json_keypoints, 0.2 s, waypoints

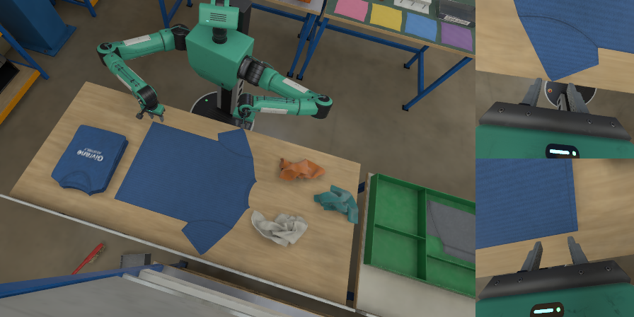R 538 -118 926, 0 0 -100, 18 -98 0, 49. L 339 311 936, 0 1 -100, 18 -98 -1, 49. Base. Camera 994 532 2123, -36 -11 -93, -47 88 8
{"right": {"points": [537.3, -118.8, 1046.0, 531.6, -84.4, 926.1, 544.1, -152.3, 925.9]}, "left": {"points": [338.6, 310.7, 1056.5, 345.6, 277.6, 936.3, 332.9, 345.4, 936.7]}, "base": [0.0, 0.0, 0.000]}

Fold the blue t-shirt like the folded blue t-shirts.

{"right": {"points": [535.2, -144.1, 1016.1, 528.7, -110.0, 896.2, 542.2, -177.6, 896.0]}, "left": {"points": [333.9, 300.1, 1044.7, 341.3, 266.2, 924.7, 327.6, 333.8, 924.6]}}
